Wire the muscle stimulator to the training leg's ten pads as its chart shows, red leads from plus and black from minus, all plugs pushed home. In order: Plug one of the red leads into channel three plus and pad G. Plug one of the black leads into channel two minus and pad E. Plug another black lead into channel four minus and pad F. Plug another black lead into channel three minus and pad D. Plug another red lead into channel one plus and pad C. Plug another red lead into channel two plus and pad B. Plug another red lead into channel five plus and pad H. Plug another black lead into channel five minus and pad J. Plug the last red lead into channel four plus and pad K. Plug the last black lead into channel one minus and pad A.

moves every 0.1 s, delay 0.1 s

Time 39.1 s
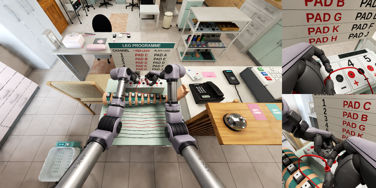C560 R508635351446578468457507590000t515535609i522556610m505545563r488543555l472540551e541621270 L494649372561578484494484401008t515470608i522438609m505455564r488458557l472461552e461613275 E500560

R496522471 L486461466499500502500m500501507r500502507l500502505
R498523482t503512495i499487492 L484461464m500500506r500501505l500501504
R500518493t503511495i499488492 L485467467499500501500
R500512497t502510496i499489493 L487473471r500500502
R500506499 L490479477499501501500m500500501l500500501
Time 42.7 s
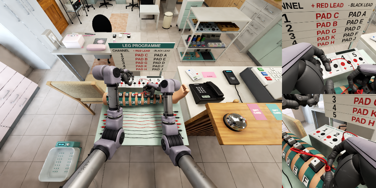C560 R507652340447578467457509590000t515535608i522556609m505545563r488543555l472540551e537632257 L484624349558580483495483402008t515470608i522437609m505457574r489460566l473463559e464624265 E500560

R500505497t499500500i500499500
R499504497t500499500i500501500
R499502497
R499500498t500498500i500501500
R500497499
R500493499t500495500i500504500r500500501
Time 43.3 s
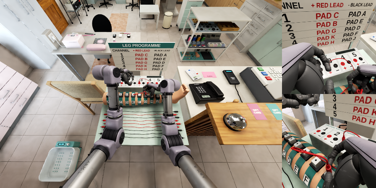C560 R507652340448578466457510590003t515534608i522558610m505545563r488543555l472540551e537632257 L484624349558580483495483402008t515470608i522437609m505457574r489460566l473463559e464624265 E500560

R500488500t500497500i500506499m500499505r500498505l500499504
R501480500i501506499m500498507r500499505l501498505
R504473501500502499500i500502500m500498508r500499505l501498506
R513471504502506495500m500500506r500499505l500499504
R522472507503509491500m500501504r500499505l500499503
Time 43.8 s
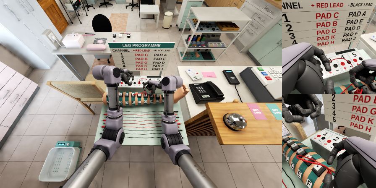C560 R508642340448579468459510591009t515530608i522564609m505543571r488542561l473538557e536631258 L484624349558580483495483402008t515470608i522437609m505457574r489460566l473463559e464624265 E500560

R527477507503511489500i500499500r500499504
R528480508503512488500l500500501
R528484508503512488500m500500501
R528485508503512487500
R528486508503512487500
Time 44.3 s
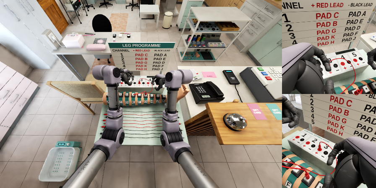C560 R523632345460590483481510598009t515530608i522563609m505544574r489540566l473538559e536628262 L484624349558580483495483402008t515470608i522437609m505457574r489460566l473463559e463624265 E500560

R528485508503512488500
R525487508503511489500
R521489506503509490500
R516491505502507492500
R511494504501505495500
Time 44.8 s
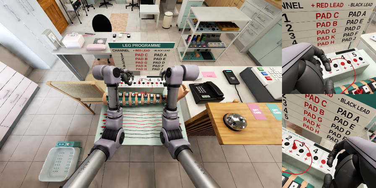C560 R535625348475597493501507600009t515530608i522563609m505544574r489540566l473538559e535625265 L484624349558580483495483402008t515470608i522437609m505457574r489460566l473463559e464624265 E500560

R506498502501503497500
hold
hold
hold
B499500500
B494500500
